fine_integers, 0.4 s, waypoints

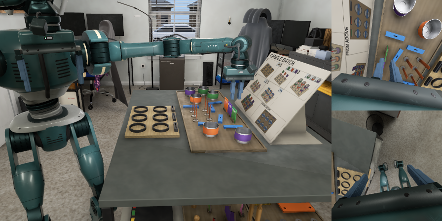R 416 1 275, 0 0 -100, 0 -100 0, 110. L 422 661 121, -1 2 -100, -51 -86 -1, 17. Base. Camera 1030 -64 430, -78 49 -38, 53 85 0
41623,109,27518,-31405,8,-4,11000,42180,66147,12120,-30150,8274,203,1739,0,0,0

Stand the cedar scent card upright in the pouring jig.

41636,107,27510,-31409,15,2,11000,42164,66313,10259,-30186,8146,184,1739,8,-4,-1
